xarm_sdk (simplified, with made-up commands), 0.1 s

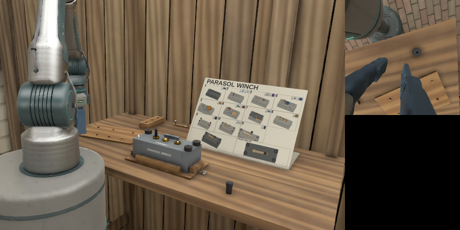R 262 258 72, 1 0 -100, 34 94 0, 37. Base. Camera -322 -802 465, 70 66 -27, 70 -72 4
arm.set_servo_cartesian([262.5, 257.5, 72.4, 180.0, 0.9, 159.9])
arm.set_gripper_position(349)
base.move(0.0, 0.0, 0.0)

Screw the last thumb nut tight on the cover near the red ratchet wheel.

arm.set_servo_cartesian([247.7, 301.9, 60.4, 179.8, 0.2, 168.6])
